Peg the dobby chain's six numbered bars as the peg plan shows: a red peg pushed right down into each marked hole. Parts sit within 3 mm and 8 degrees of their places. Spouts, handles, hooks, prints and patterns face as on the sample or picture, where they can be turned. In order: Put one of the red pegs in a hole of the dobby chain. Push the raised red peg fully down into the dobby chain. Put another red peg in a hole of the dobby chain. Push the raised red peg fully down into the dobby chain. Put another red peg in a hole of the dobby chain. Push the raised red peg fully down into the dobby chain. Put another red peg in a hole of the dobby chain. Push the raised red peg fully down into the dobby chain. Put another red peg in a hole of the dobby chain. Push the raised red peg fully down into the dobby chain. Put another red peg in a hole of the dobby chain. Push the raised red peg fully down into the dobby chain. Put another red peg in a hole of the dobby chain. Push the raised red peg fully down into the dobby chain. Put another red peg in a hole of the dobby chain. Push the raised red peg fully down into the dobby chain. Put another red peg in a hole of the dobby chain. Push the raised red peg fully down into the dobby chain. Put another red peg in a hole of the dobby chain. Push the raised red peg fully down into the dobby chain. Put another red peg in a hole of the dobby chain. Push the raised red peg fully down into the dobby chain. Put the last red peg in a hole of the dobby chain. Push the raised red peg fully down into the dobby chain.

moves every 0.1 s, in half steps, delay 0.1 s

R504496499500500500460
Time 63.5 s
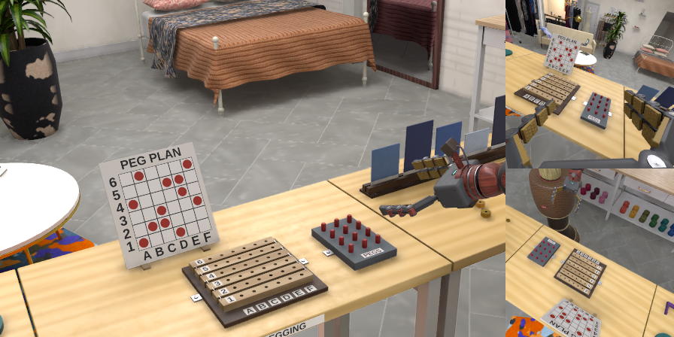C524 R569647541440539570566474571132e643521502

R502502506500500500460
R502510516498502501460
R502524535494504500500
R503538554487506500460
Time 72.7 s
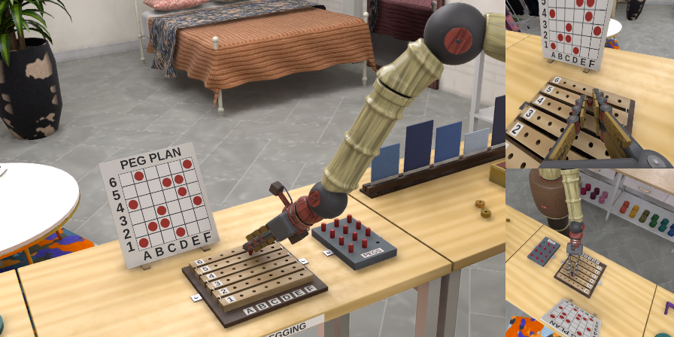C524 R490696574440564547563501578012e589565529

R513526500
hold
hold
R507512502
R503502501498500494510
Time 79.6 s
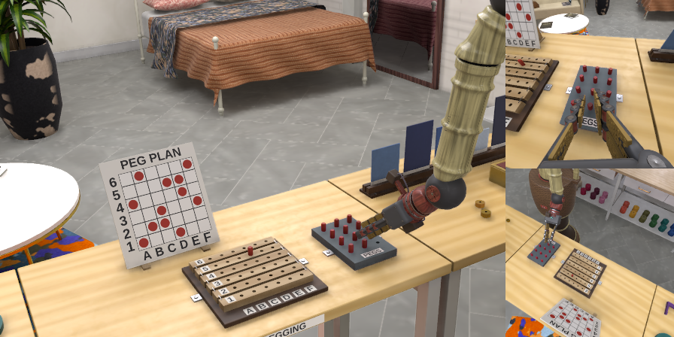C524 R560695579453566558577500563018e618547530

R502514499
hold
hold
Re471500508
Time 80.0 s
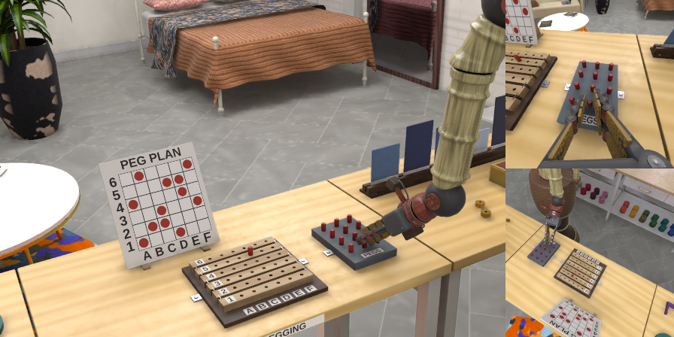C524 R560698579453566558577500563018e615550531

R504498501500500500482
hold
hold
hold
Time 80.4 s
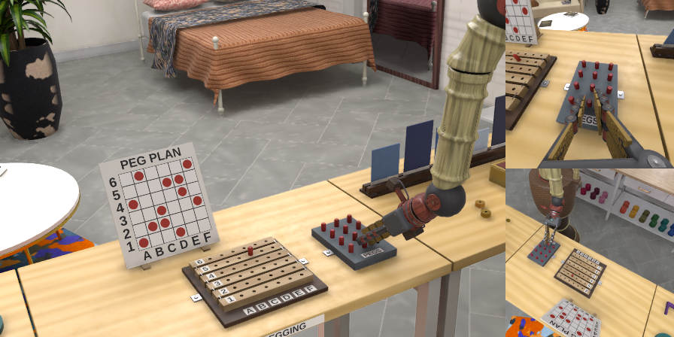C524 R560698579453566558577500563014e613550532

hold
R502496499
hold
hold
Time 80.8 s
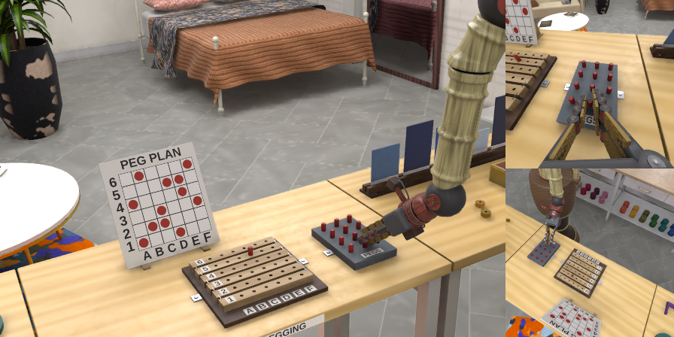C524 R560698579453566558577500563011e613550532

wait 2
R502486499
R502472499
R499448498
R493434498
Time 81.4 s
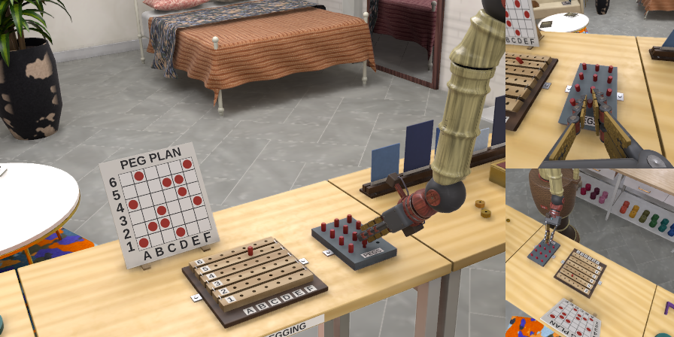C524 R560695579453567558577500563011e615548531

R468436499500504500500
R440450498500506500500
R412472498500506500500
R399488496501506502500
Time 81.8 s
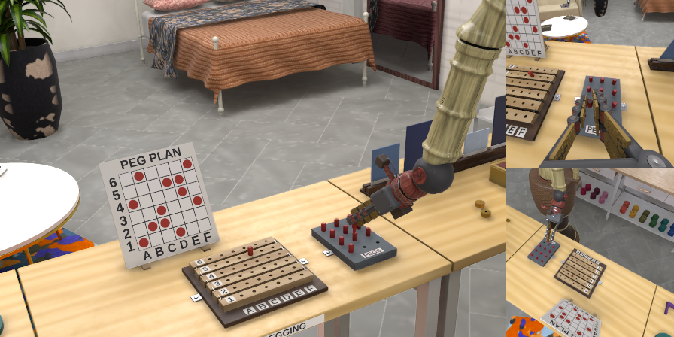C524 R548683579455567559579500561011e616540527

R394496496501508502500
R396496495501508502500
R395494493500508500500
R396494495501508502500
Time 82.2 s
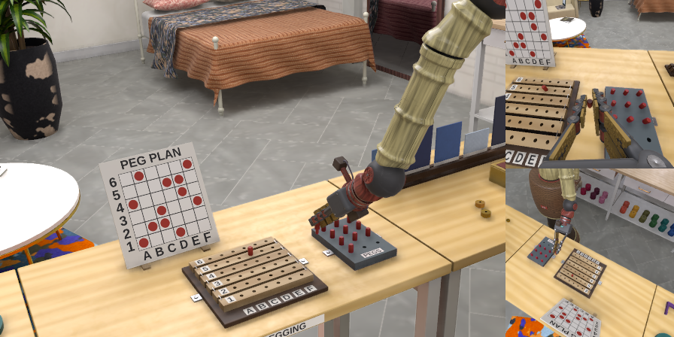C524 R528683578458566562583500556011e607544525

R396494495501508502500
R399498496501508502500
R405508496501506502500
R420520497501504502500
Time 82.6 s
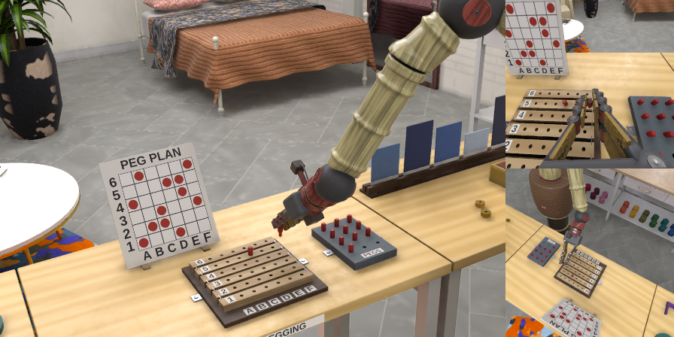C524 R503684577463566565587499550011e591554523

R450526497
R480522499499500503500
R500510500
hold
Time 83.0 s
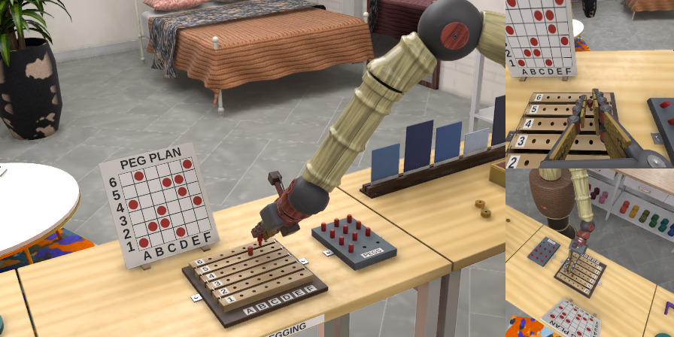C524 R496689577463566565587500549011e586560523

hold
hold
R502506499
R504512501
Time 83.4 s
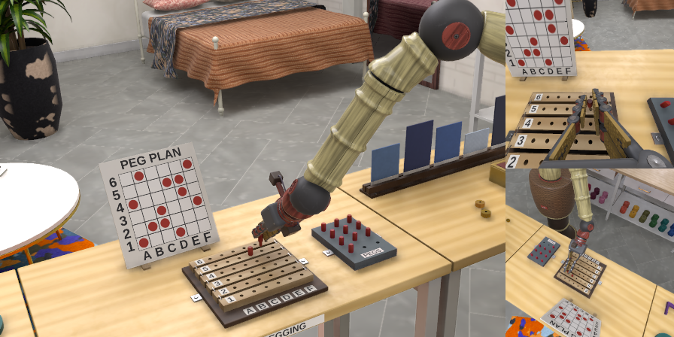C524 R496689577463566565587500549011e586560523

R504516501
R504516501
R506512500
R508510499
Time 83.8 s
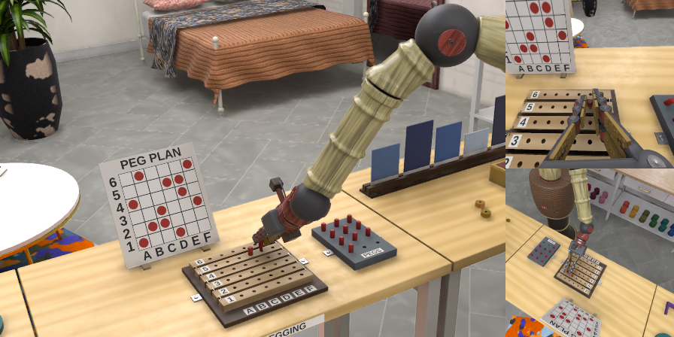C524 R496693577463566565587500549011e585563523

R508512497
R510514498
hold
hold
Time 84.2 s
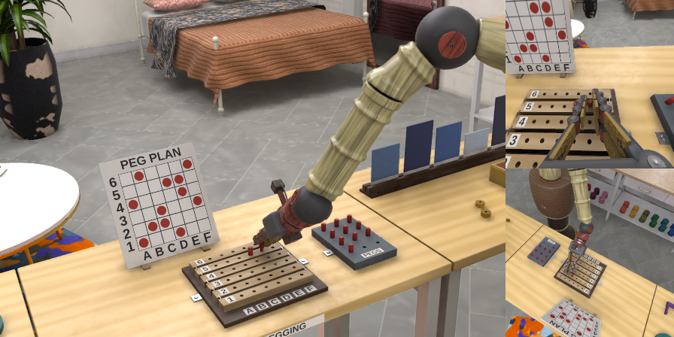C524 R496694577462565566587501549011e585564523

R504504501
R502500499499500496510
R502498499499500498507
hold
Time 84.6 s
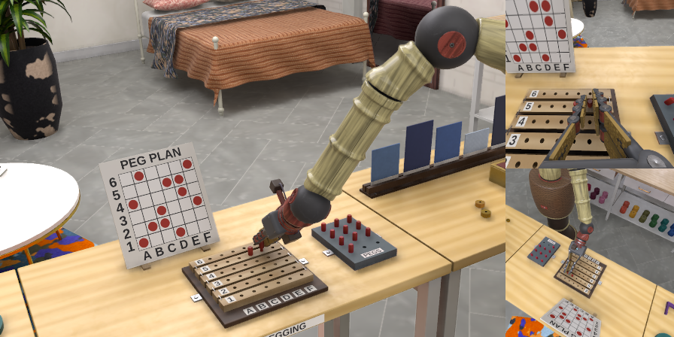C524 R496694577463566566587500549011e584564523

hold
hold
hold
hold
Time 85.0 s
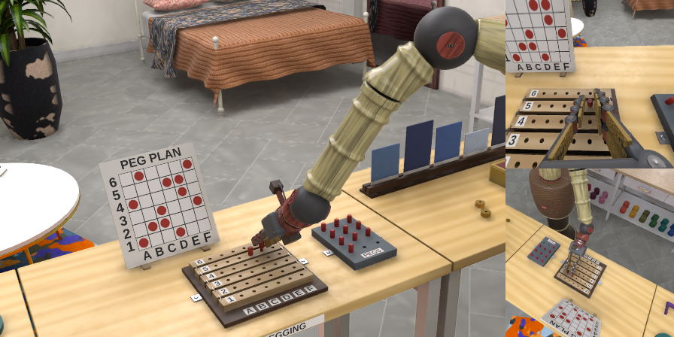C524 R496694577463566565587500549018e584564523

R504484501
R504476501500500500482
R504470499
R502472499
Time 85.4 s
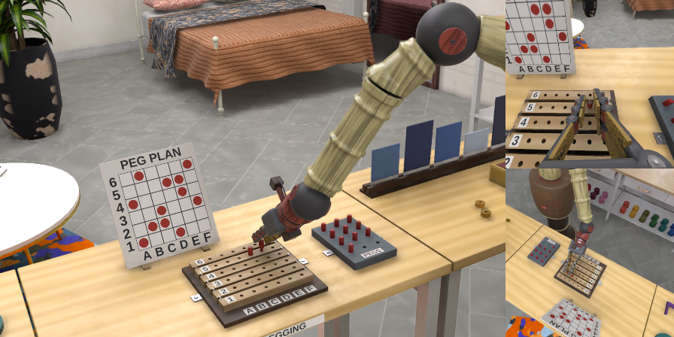C524 R496692577463566565587500549012e585562523

R498476501
R497486503
R497494503
R495498504
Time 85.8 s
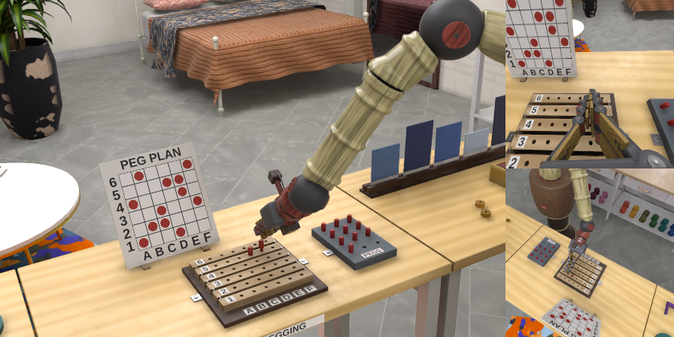C524 R495688578463566565587500549000e586560523

R497498503
R499500503
R501502502
R504506499
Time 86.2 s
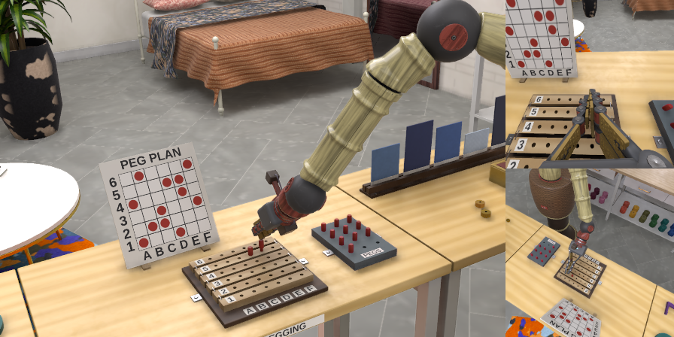C524 R494689578463566565587500549000e585561524

R506514500
R509524501
R511536500
R513544500
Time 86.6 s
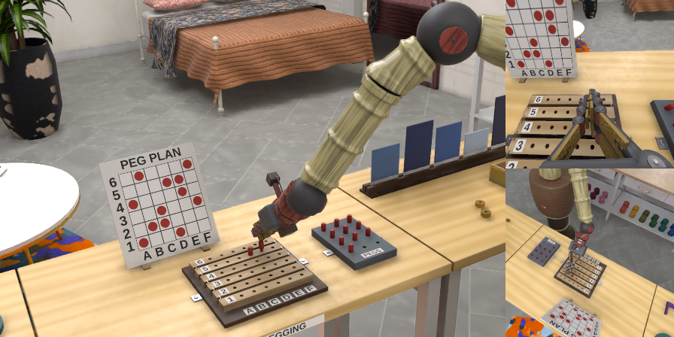C524 R494690579463565566587500549000e585562524

R515546499
R515540499
hold
R515540501
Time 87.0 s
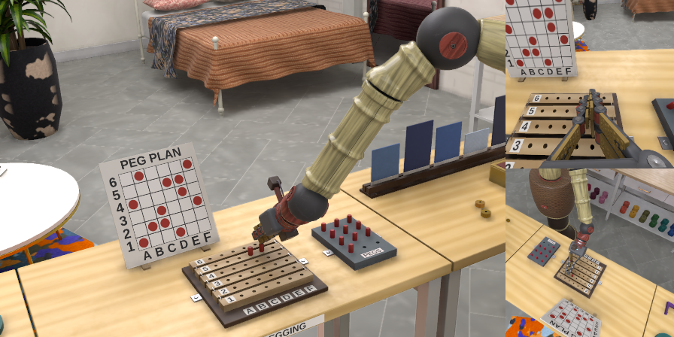C524 R494692578462564566587501549000e584565524

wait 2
R511528500
R507512502496500495518
R509486501497498497500
R517462500
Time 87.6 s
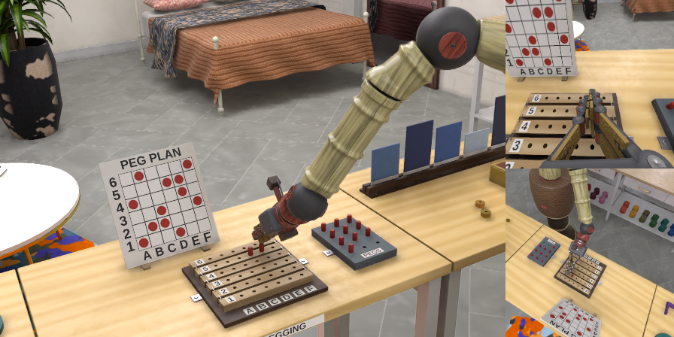C524 R494692578463566566587500549000e585563524

R546450498501496502500
R580456492501492502500
R607476491500490500500
R614490492500488500500
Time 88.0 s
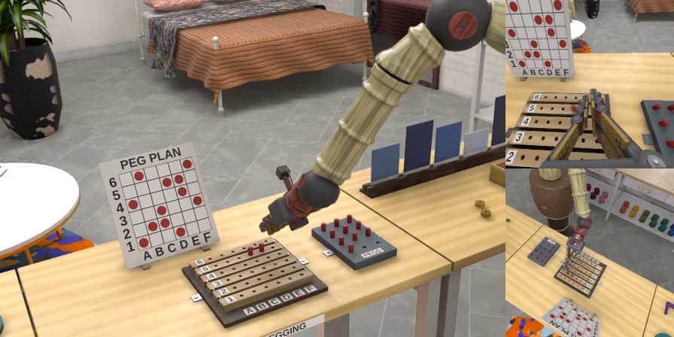C524 R505685577460566564585500553010e595551524

R615500494502486499500
R612502493503486501500
R614500492503486501500
R614502492500488500500
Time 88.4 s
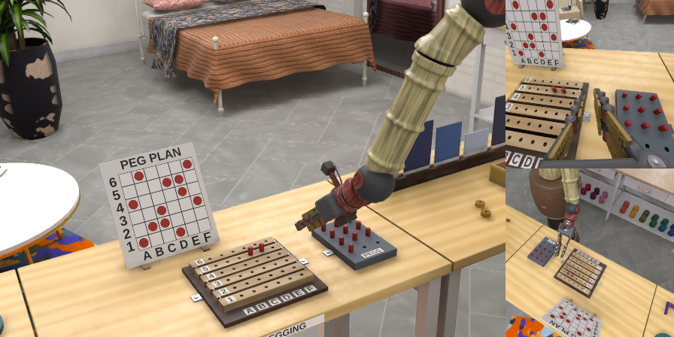C524 R529684576453564560579500562018e609545525

R606512493500490500500
R592522496502492499500
R560530495
R527528499500498500500
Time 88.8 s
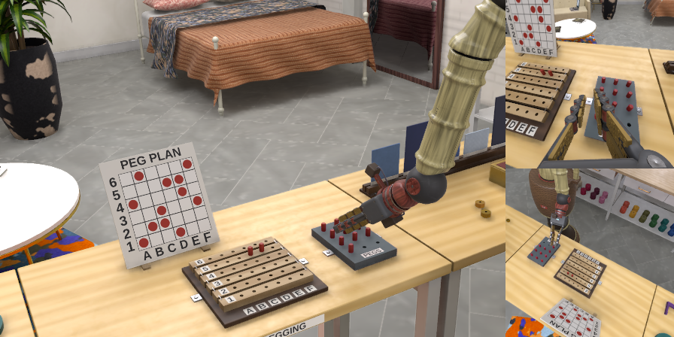C524 R549688574448564557574500568018e616545527

R508516499
hold
hold
hold
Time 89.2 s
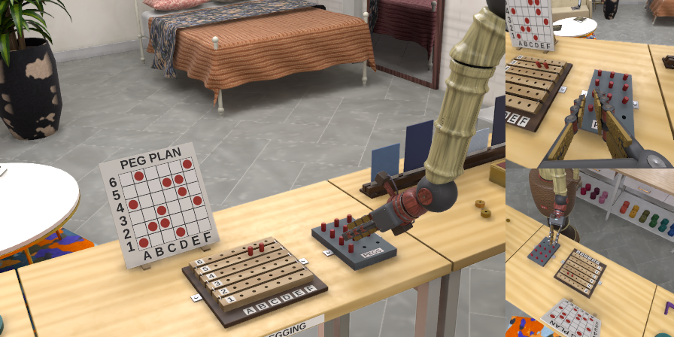C524 R551691574448564556573500568018e616547527

hold
R501504502
R501510502
R503522501
